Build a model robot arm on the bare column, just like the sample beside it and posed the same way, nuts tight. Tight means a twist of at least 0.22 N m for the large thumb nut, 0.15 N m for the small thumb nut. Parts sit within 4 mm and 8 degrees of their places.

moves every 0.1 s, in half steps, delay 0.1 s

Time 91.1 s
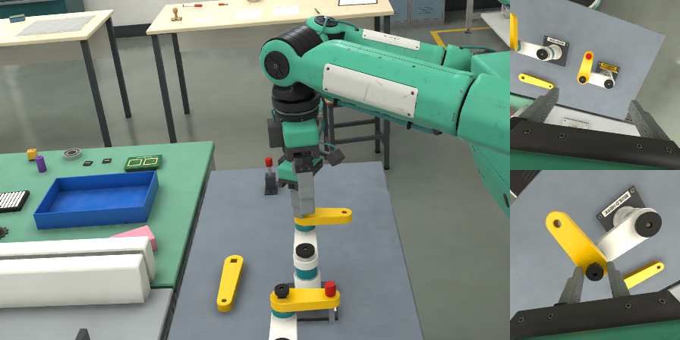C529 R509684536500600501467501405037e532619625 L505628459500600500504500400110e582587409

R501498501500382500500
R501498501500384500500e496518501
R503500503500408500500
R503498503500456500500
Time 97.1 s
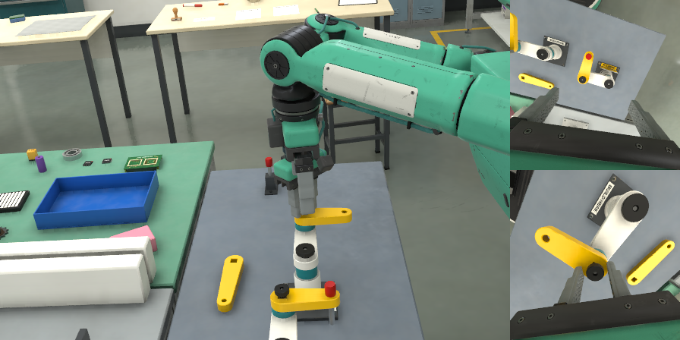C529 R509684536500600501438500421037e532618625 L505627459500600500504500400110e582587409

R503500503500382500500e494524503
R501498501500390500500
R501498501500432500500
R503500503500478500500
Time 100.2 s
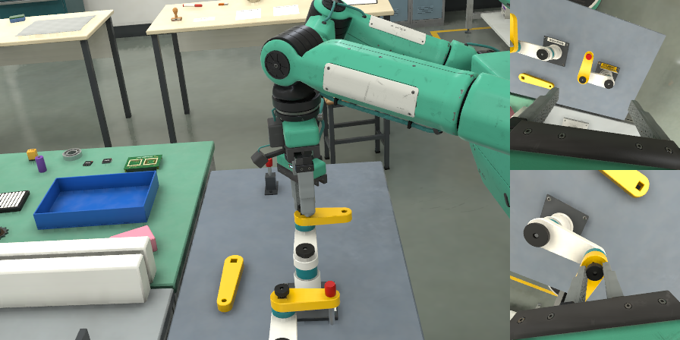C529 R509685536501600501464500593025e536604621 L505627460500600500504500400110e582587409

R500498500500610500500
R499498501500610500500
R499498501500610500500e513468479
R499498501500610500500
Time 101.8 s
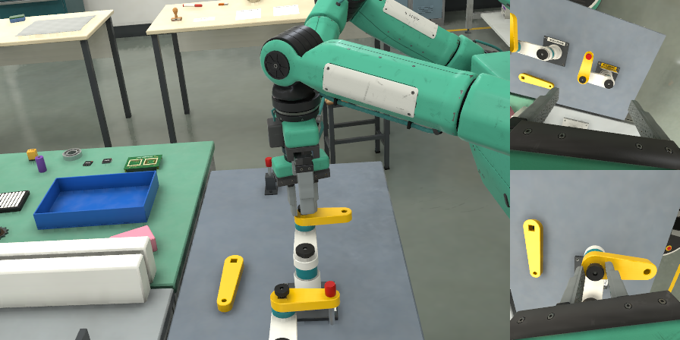C529 R509685536501600500598499519043e543589613 L505628459500600500504500400110e582587409

hold
hold
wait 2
R501482501500496500500
R501464504500492500500
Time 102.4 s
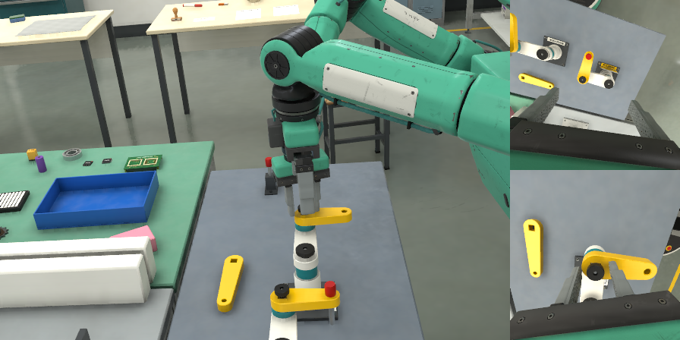C529 R509683536501600501598499520043e544589613 L505628459500600500504500400110e582587409

R500450520499486501500
R496450542499480501500
R489474578500478500500
R484504604500478500500
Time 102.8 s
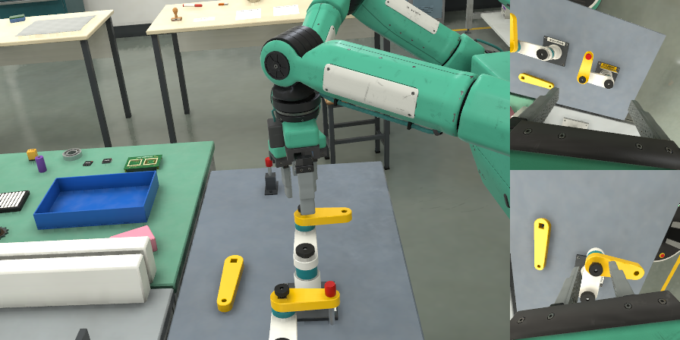C529 R507675545500600500594500533043e547587623 L505627459500600500504500400110e582587409

R481520618500476500500e515524591
R481526621500476500500e520526589
R481526624501476501500e522534590
R481526624501476501500e521560599
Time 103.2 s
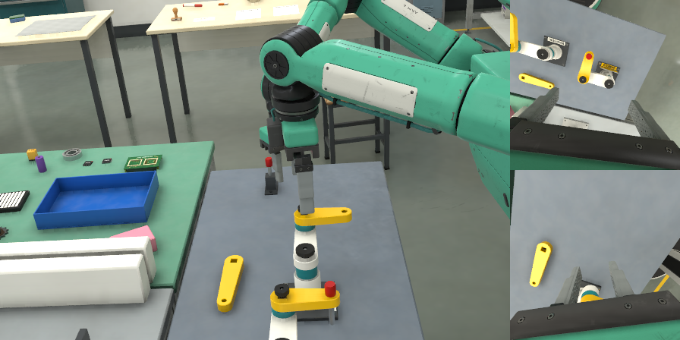C529 R502681575500600500585500552043e552593645 L505628459500600500504500400110e582587409

R481526621500478500500e522566595
R479526626500478500500e530558585
R479526623501476501500e531562578
R481526621501476501500e534562573
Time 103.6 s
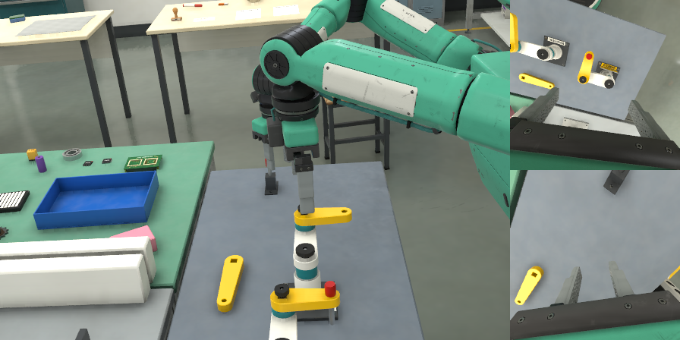C529 R498686598500600500576500565043e559607665 L505627460500600500504500400110e582587409

R481526621501478501500e537546559
R481526621501478501500
R482528611500476500500e530548543
R484528596500478500500e522550534
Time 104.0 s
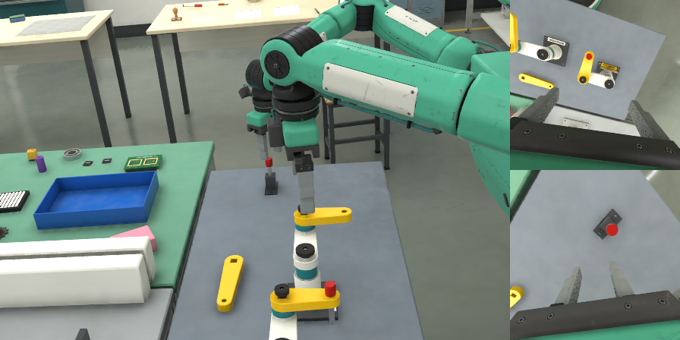C529 R493692624500600499563500577043e568617678 L505627460500600500504500400110e582587409

R490526565501484501500e512538521
R495518532501490501500
R500510511
hold
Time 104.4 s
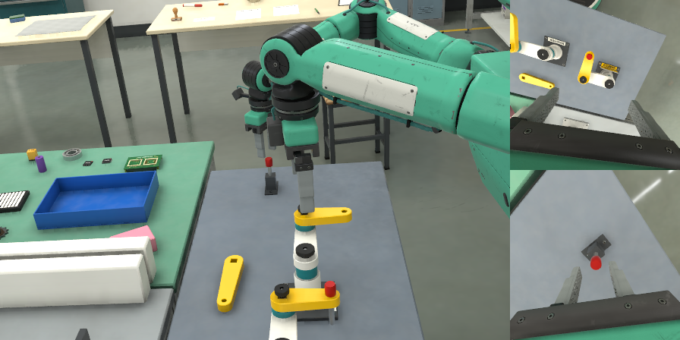C529 R492697634501600499557500583043e570623681 L505627460500600499504499400110e582587409

hold
hold
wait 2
R501496499
R501496496
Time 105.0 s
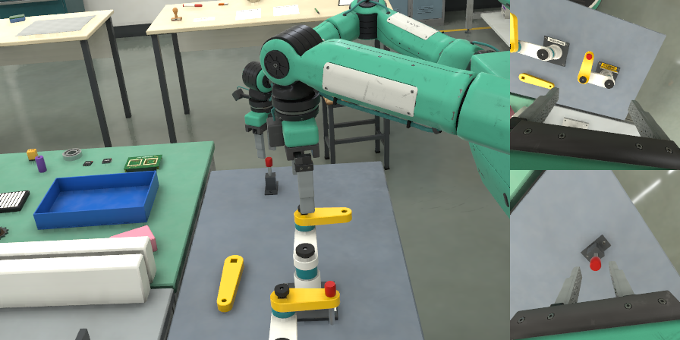C529 R492697634500600500557500582043e570623681 L505627460500600500504499400110e582587409

hold
hold
hold
R504518501500500500495
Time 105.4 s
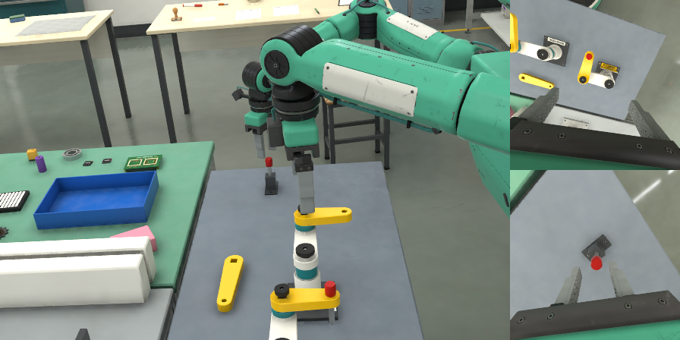C529 R492697634500600500557500582043e570623681 L505627460500600500504499400110e582587409

R507536502
R506540500
R503532500
R503516500
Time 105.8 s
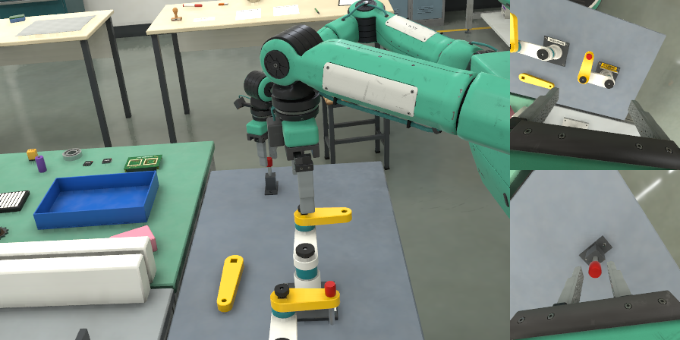C529 R492705634501600500557500582038e569626681 L505627460500600499504499400110e582587409

hold
hold
hold
R501498499501500501462
hold
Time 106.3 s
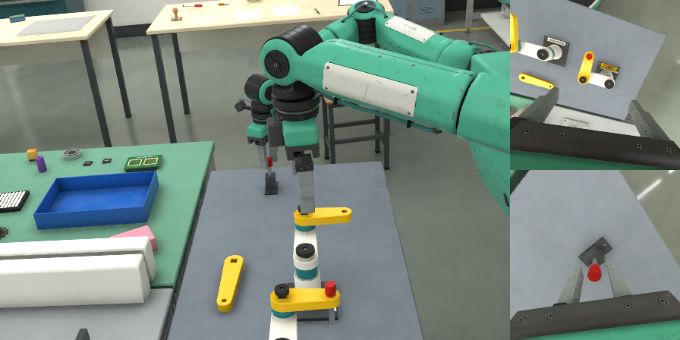C529 R492706634500600500557500582034e569626681 L505627460500600499504499400110e582587409

R501498499500500500500
hold
R503494500
R503482500
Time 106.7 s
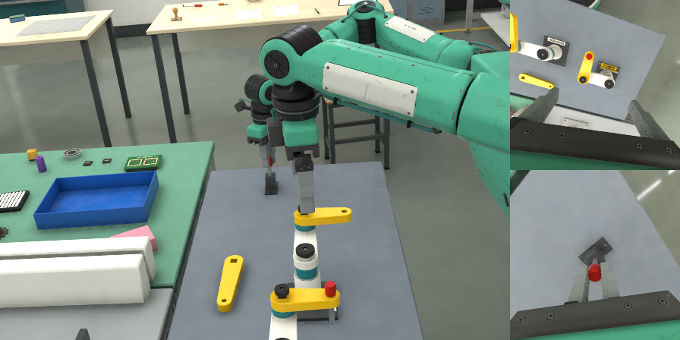C529 R492706634500600500557500582018e569626681 L505627460500600500504499400110e582587409

R501462499
R503434497e504474496
R504408496
R510402482
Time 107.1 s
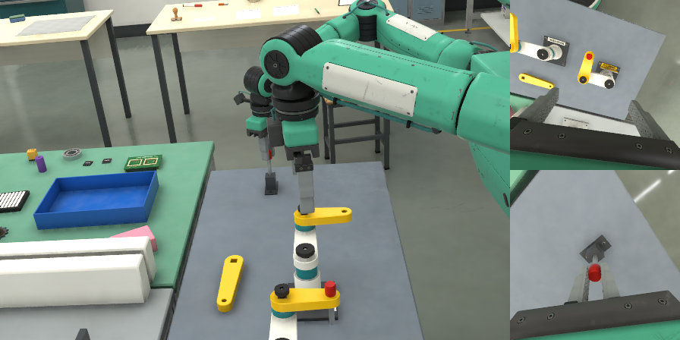C529 R492695634500600500557500582018e571621682 L505627460500600499504499400110e582587409

R516412465
R527436433
R536454407e478466471
R543466392e471462464
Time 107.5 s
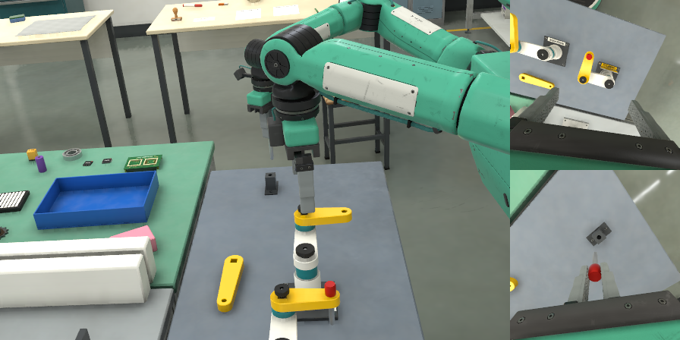C529 R496679623500600500557500582018e570614678 L505627460500600499504499400110e582587409

R545470385e465464458
R547472382499500499500e461466451
R547472382e460466447
R546472383e459464440
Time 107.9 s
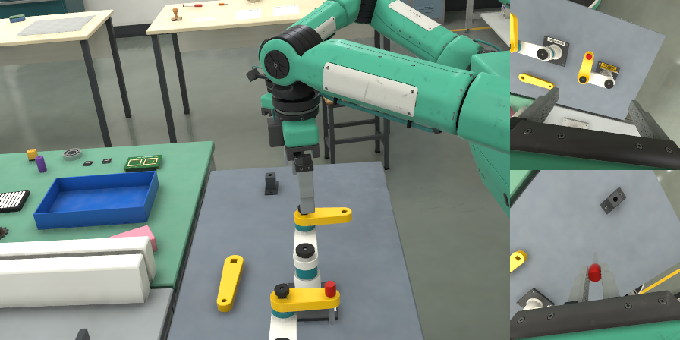C529 R506672598500600501557499582018e563606669 L505628460500600499504499400110e582587409

R546472383e457462430
R546472383e459464426
R546472383499498499500e460464421
R547472385e463464416
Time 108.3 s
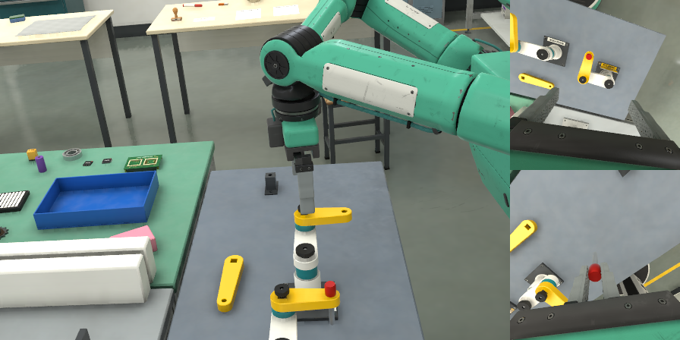C529 R516667572500600501557499582018e555597653 L505627460500600500504499400110e582587409

R547472385e468466409
R546474386e471468406
R543478392
R536492410
